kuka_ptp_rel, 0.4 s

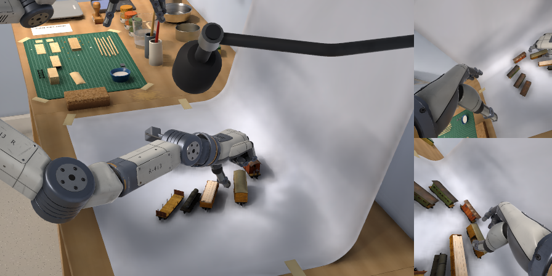R joints 50 30 -59 70 48 -23 4, 627 -80 58, 39 17 -90, 76 49 43, 35, tips 15 11 125, 15 80 125, 6 44 75, -9 40 66, -21 39 60. L joints 70 35 -31 108 50 -115 40, 480 174 311, 0 0 -100, -100 0 0, 96, tips 15 12 123, 21 -106 124, 4 -106 125, -13 -107 122, -28 -104 102. Torso joints 653. Camera 177 -1209 821, 28 82 -49, 95 -31 1

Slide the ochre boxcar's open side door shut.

R: PTP_REL {A1 5.63, A2 5.51, A3 -9.39, A4 -0.86, A5 27.32, A6 1.77, A7 -22.04}
R: GRIP(22.5)
R: SET_thumb({thumb_x 0.1, thumb_y -0.2, thumb_z 0.1})
R: SET_index({index_x 0.0, index_y -0.3, index_z 0.0})
R: SET_middle({middle_x 0.0, middle_y 0.0, middle_z -1.2})
R: SET_ring({ring_x -1.0, ring_y 0.1, ring_z 0.1})
R: SET_little({little_x -0.2, little_y 0.0, little_z -1.2})
L: PTP_REL {A1 -0.20, A2 0.08, A3 0.01, A4 0.10, A5 -0.04, A6 0.13, A7 0.01}
SET_torso({t1 1.0})
